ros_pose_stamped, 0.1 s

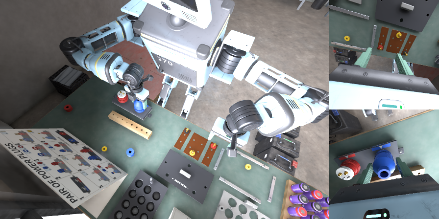R 345 -64 74, 0 1 -100, 6 100 1, 65. L 377 360 174, -1 -1 -100, 1 -100 1, 68. Base. Camera 686 270 754, -47 -25 -85, -51 86 3
right_pose: {position: {x: 0.3450, y: -0.0644, z: 0.0740}, orientation: {x: 0.028, y: 1.000, z: 0.004, w: 0.001}}
right_gripper: {position: 0.0647}
left_pose: {position: {x: 0.3773, y: 0.3603, z: 0.1738}, orientation: {x: 1.000, y: 0.003, z: -0.003, w: 0.006}}
left_gripper: {position: 0.0679}
base: {forward: 0.0000, left: 0.0000, turn_left: 0.000}

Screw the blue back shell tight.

right_pose: {position: {x: 0.3454, y: -0.0643, z: 0.0742}, orientation: {x: -0.172, y: 0.985, z: 0.004, w: 0.000}}
left_pose: {position: {x: 0.3772, y: 0.3602, z: 0.1740}, orientation: {x: 1.000, y: 0.003, z: -0.003, w: 0.006}}
base: {forward: -0.0002, left: 0.0000, turn_left: 0.000}
